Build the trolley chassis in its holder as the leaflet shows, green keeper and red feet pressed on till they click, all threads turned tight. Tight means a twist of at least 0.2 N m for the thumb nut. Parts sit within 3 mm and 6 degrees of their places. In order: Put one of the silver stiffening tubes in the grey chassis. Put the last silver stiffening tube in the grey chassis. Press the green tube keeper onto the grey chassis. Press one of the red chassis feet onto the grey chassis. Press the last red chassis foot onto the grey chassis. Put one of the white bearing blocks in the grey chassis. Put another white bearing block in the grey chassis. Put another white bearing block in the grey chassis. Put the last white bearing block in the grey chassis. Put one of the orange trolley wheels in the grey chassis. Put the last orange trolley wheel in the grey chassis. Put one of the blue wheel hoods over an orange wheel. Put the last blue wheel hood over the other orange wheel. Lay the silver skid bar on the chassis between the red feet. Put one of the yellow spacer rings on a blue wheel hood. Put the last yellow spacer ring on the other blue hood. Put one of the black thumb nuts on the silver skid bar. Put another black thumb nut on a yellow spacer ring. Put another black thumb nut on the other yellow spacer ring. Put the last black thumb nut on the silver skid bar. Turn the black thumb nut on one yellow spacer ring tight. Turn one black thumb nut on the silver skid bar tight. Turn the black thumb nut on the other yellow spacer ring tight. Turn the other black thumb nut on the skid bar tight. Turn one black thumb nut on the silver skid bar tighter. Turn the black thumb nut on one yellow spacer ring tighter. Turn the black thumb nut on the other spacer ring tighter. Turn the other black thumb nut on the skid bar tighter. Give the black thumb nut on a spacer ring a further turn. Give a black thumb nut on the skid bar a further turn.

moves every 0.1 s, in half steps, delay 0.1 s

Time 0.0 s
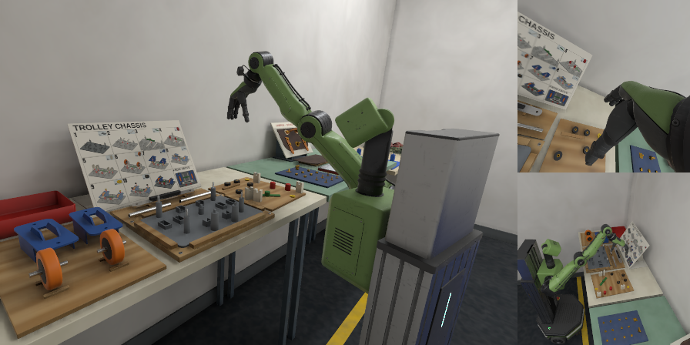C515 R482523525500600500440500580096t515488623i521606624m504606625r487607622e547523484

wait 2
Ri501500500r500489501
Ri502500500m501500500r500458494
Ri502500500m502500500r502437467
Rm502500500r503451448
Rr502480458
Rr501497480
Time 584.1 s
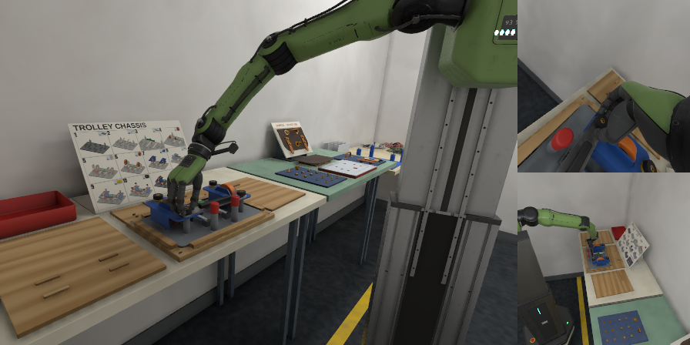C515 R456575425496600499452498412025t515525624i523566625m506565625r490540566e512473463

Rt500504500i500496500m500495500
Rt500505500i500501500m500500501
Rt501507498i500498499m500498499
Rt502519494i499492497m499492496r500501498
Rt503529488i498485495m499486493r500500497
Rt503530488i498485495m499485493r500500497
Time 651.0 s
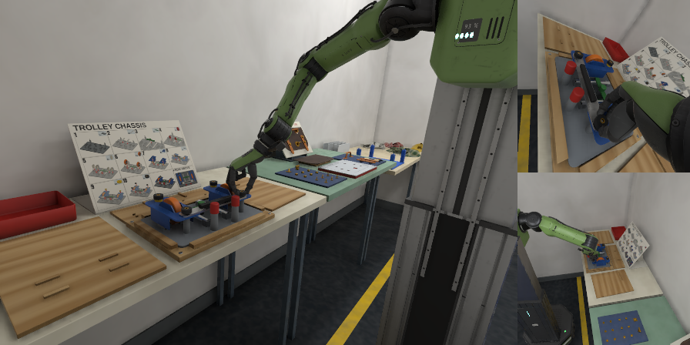C515 R491575465500600500400500492014t508531623i525561625m505561624r490543556e547475509

Rt522531486i496483493
R501498497500504500500
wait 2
Rt512516495i497491497m500494498
Rt500501500i500500501m500499500
Rt500499500i500502500m500501500
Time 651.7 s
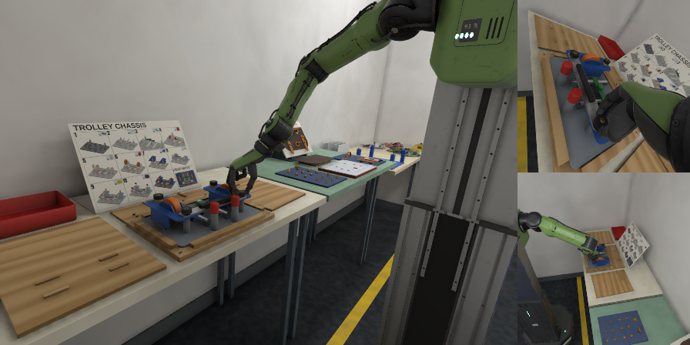C515 R491575465500600500400500496016t506530623i526562626m506562624r490543556e547476509

R501498497500500500500t501497500i500503500m500502500
Rt502497500i500504500m500504500
R501498497500496500500t504492500i500508500m500508500r500499502
R501500497501478497500t507493501i499506500m500509501r500498506
R499500498502460495500t507496501i498504500m500505501r500497507
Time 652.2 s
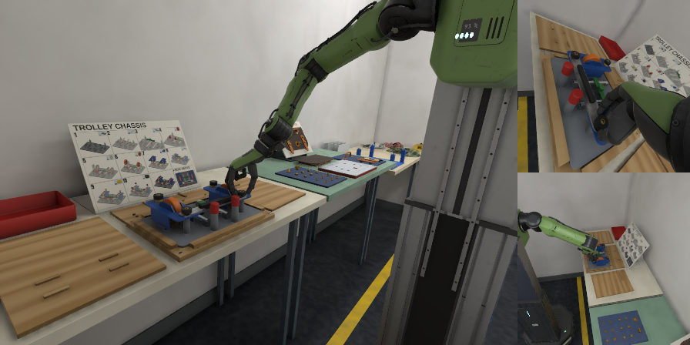C515 R491575464501600500401501488032t510523623i526569625m506570624r490542558e546474509

R500502500504442492500m500501501r500498506
R500500500502432495500t502501500r500500504
R503502501499434498500i499501500r500500503
R503500503496442501500
R503500503495454504500r500500501
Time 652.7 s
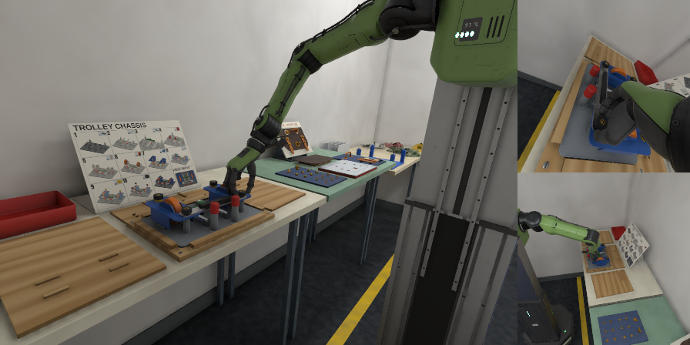C515 R491575465502600501426502433034t515522624i523571625m506571625r490540566e540467508

R503500501496468506500
R502500499497484503500
hold
hold
hold
Rt500504500i500495500m500495500
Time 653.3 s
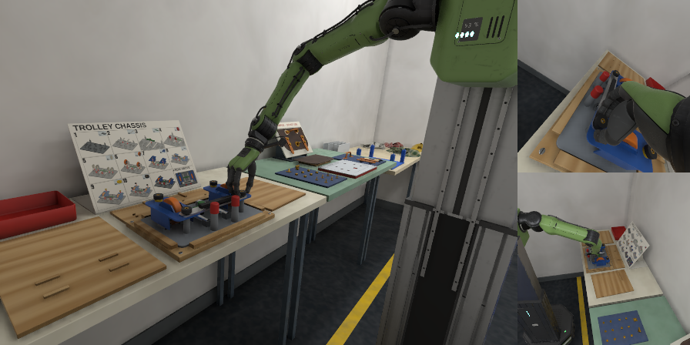C515 R491575465499600500433499426033t515522624i523571625m506571625r490540566e541468508

hold
Rt500504500i500495500m500495500
Rt500503500i500495500m500495500
R500500500500498500500t500503500i500495500m500495500
Rt500503501i501500500m500499500
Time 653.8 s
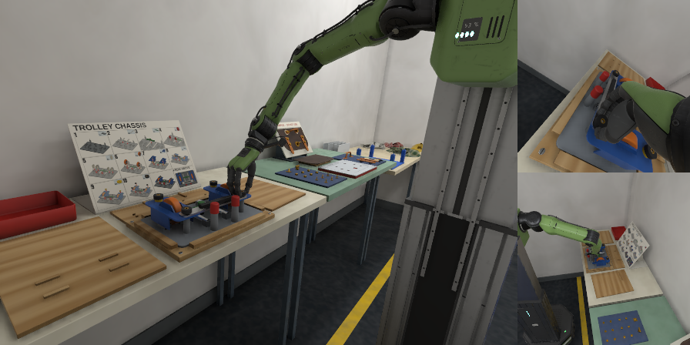C515 R491575465499600500433499425022t515527624i524564626m506564626r490540566e541468508

Rt501505499i500497499m500496498
Rt502518494i498490497m500490495r500500498
Rt503530487i497483494m499483492r500500497
Rt504533485i497482493m499482491r500500497
R500500500501504497500i497481493m499481492r500500497
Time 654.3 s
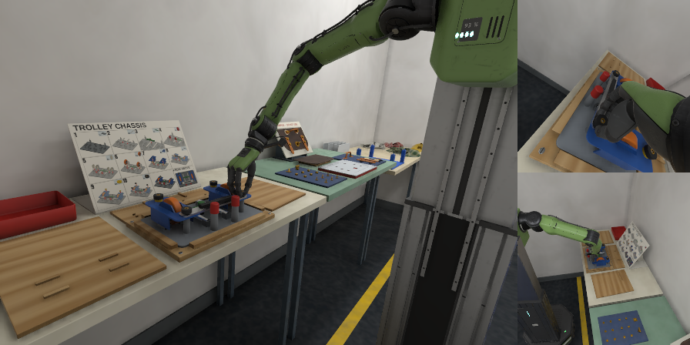C515 R491575465499600499434499425017t515531623i524563625m505563625r490540563e541468508

R499500498501510497500m500482492r500500497
R499500498503514497500t504532486r500500497
R498500501503516497500r500501497
R498500501503518497500
R500500500503520497500r500501498
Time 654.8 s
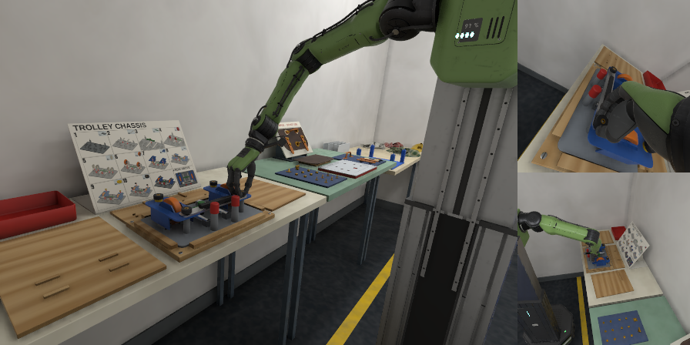C515 R491575465502600501425503434017t513530624i524562625m506562625r490541558e540467508

R500500500503520497500
R498500501504520499500t508534485i497484494r500501498
R499500503502520499500
R499500503502520499500
R501500502502520499500
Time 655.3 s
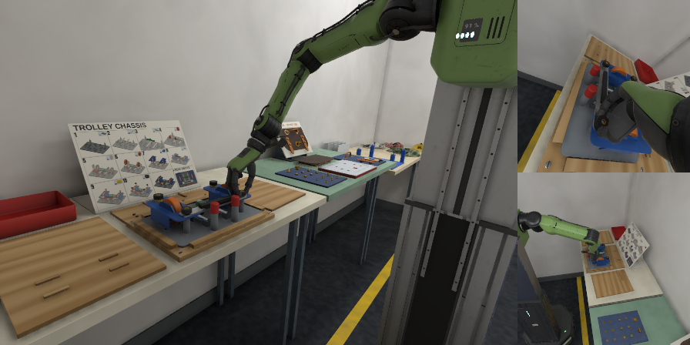C515 R491575464504600503414505449017t509530623i524561625m506563625r490542556e540468508

R501500502500520500500t512534485r500501499
R501500502501520502500
R501500502501522502500t515534485
R501498502501522502500
R501498502500520500500
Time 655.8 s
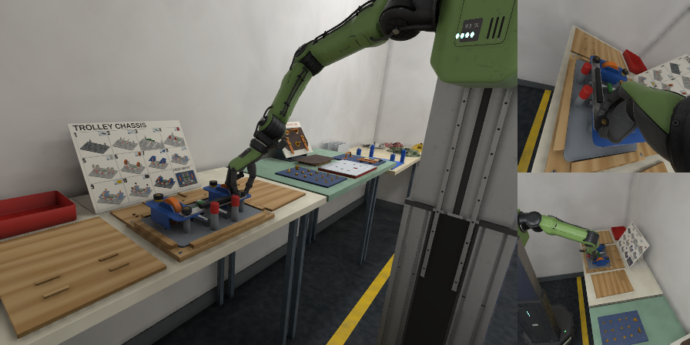C515 R491575464503600502405504468016t507530623i524560625m506563625r490543555e542470509

R501500502498520501500t517534485i497484494
R501498502499520503500
R503498501499520503500t519535484
R503500501499522503500
R503498501499522503500t521535484m499481491
